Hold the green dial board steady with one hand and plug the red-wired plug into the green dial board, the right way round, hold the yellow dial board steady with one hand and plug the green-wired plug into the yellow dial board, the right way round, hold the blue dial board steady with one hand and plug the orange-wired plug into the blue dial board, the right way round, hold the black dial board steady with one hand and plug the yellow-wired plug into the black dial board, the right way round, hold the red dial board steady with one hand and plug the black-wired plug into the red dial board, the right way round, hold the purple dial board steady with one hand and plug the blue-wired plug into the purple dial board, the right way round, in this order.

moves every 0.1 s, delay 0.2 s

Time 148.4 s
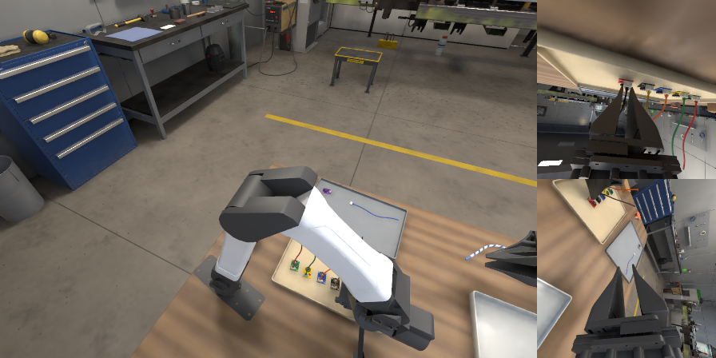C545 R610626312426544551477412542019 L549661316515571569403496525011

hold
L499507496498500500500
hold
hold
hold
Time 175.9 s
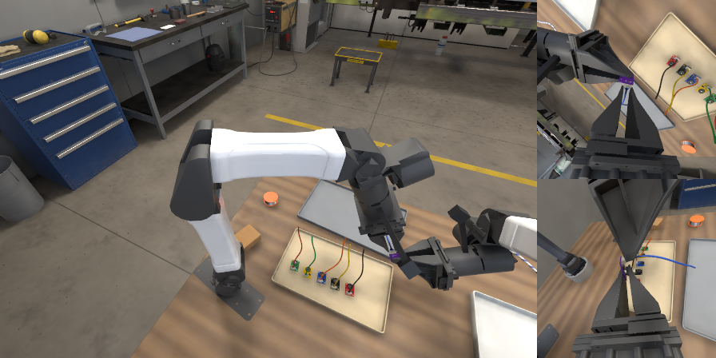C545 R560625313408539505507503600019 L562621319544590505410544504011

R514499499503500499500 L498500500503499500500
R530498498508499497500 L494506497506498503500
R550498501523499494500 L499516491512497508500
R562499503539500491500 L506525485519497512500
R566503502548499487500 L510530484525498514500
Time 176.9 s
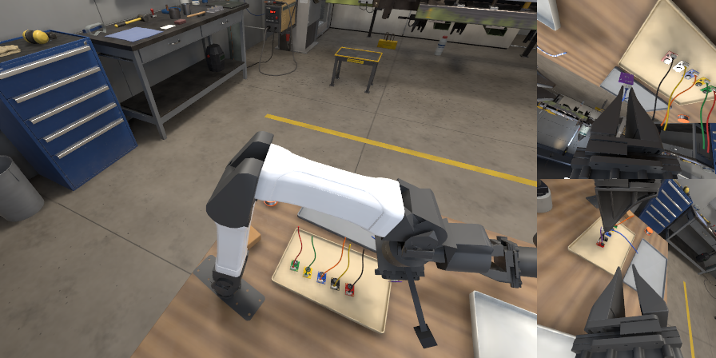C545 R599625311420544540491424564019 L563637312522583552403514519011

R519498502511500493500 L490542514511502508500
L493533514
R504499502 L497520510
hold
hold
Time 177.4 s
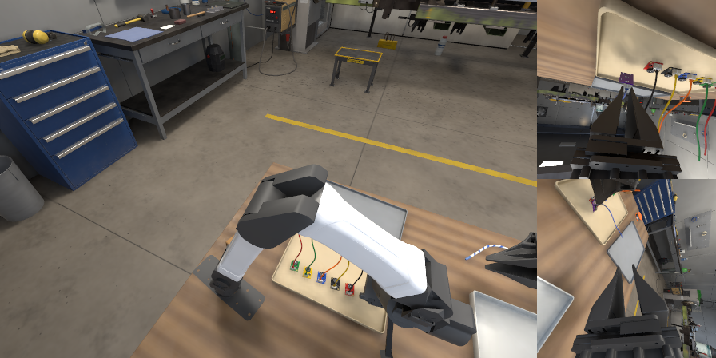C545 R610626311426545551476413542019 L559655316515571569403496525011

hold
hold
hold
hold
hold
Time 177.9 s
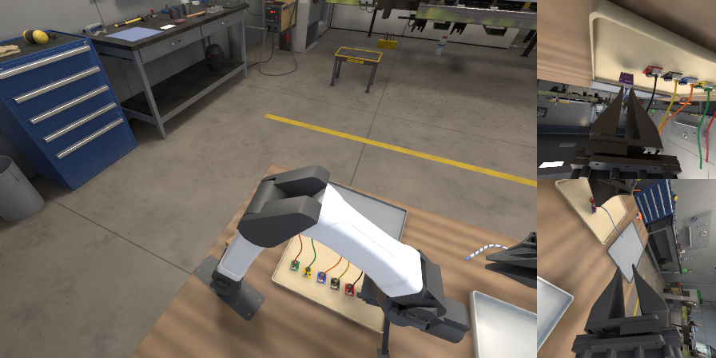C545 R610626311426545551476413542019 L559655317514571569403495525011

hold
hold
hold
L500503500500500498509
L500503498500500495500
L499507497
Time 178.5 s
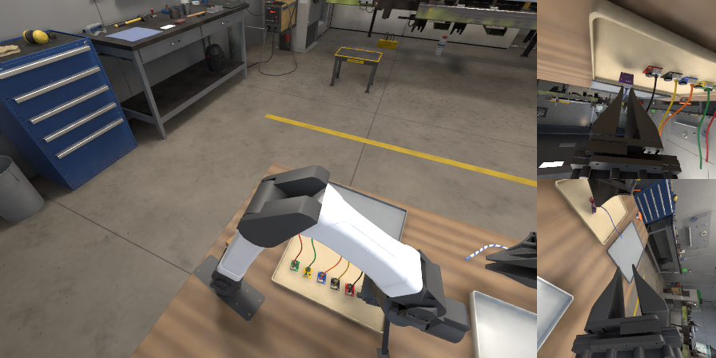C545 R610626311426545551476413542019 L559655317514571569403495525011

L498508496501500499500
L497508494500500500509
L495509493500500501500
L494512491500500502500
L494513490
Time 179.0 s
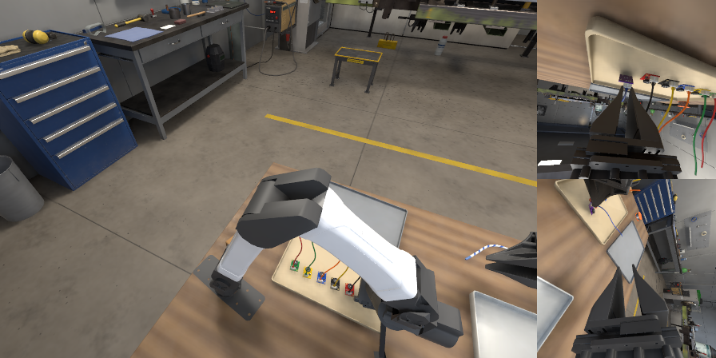C545 R610626311426545551476413542019 L558658315516571569403498525011

L496514490
L498512492499500501500
L498510493
L498509494498499501510
L498509494498499501507
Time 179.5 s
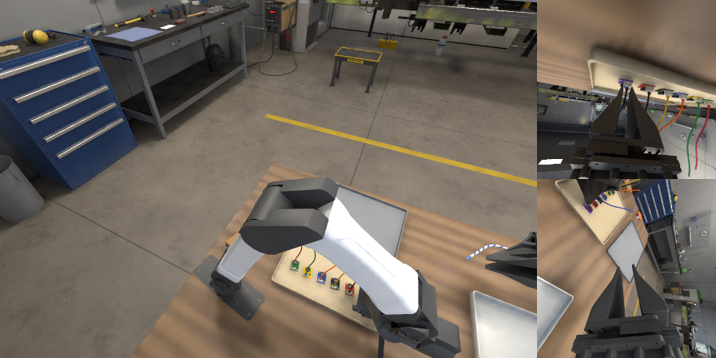C545 R610626311426545551476413542019 L557661312516570569403497525011

hold
hold
hold
hold
hold
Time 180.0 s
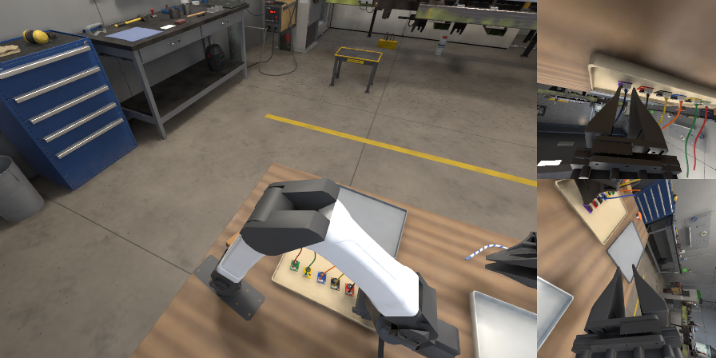C545 R610626311426545551476413542019 L557662311515571569403497524018

hold
hold
hold
L500487493499500499500
L502467489498500497500
L509449485495499493500
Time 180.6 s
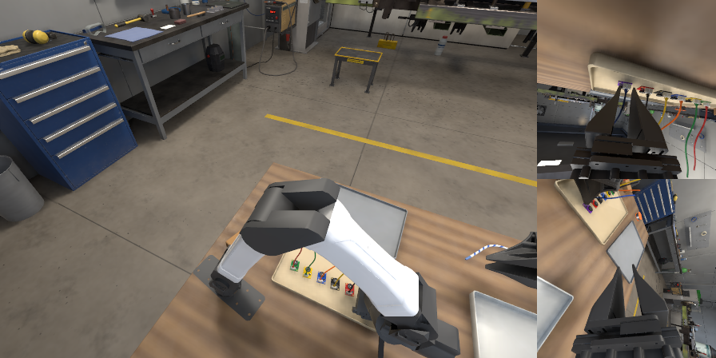C545 R610626311426545551476413542019 L556661311515570569403497524018

L517438483490497488511
L528435489486496482500
L533439499484497480500
L524446520486499486500
L510453539491502494500
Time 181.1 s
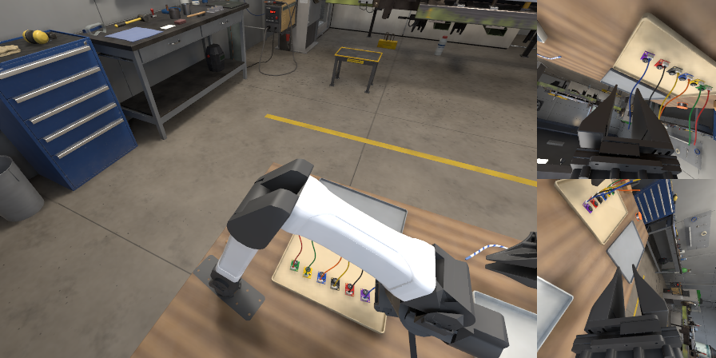C545 R610626311426545551476413542019 L565639306525576560403515520029

L491465550496506504500
L477475551499509513500
L467484545500511517500
L465490536500511517500
L469493526499509514500
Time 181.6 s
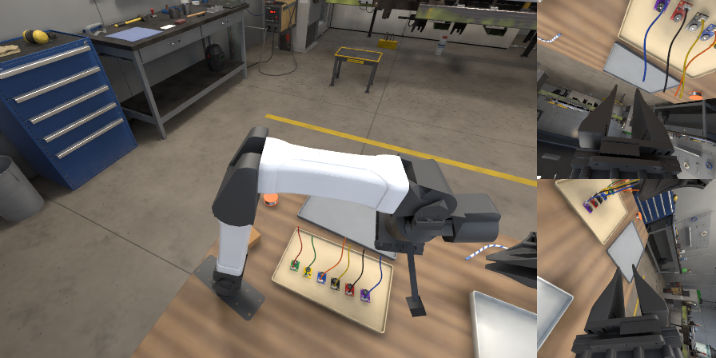C545 R610626311426545551476413542019 L561624328521583551404507527029

L475497518499506511500
L483499509499503507500
L490499503
hold
hold
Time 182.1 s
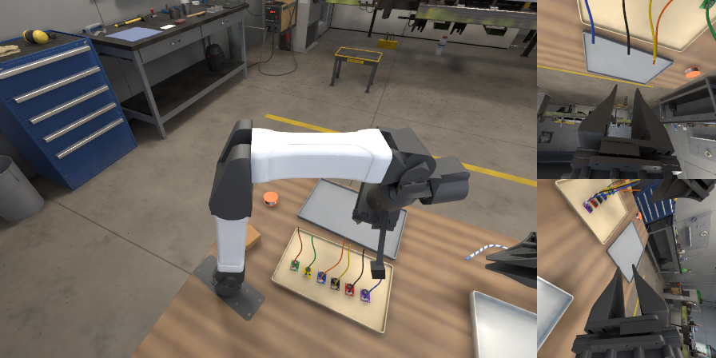C545 R610626311426545551476413542019 L553622337513585550407493536029

hold
hold
hold
hold
hold
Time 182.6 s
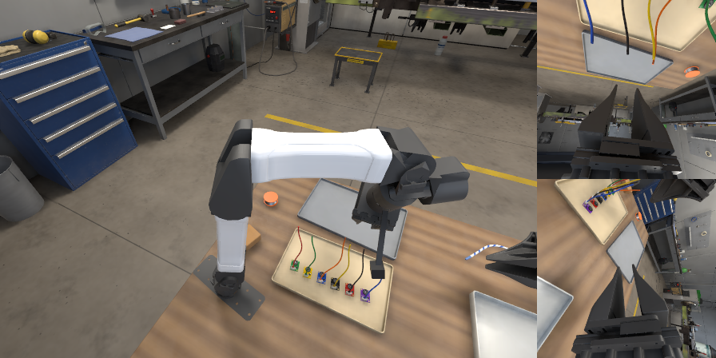C545 R610626311426545551476413542019 L553622337513585550407493536029

hold
hold
hold
hold
hold
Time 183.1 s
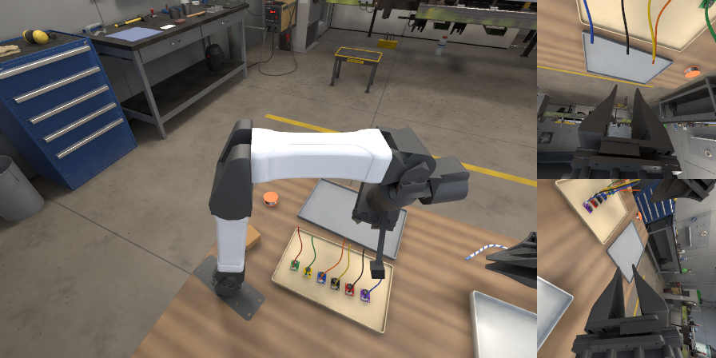C545 R610626311426545551476413542019 L553622337513585550407493536029

done
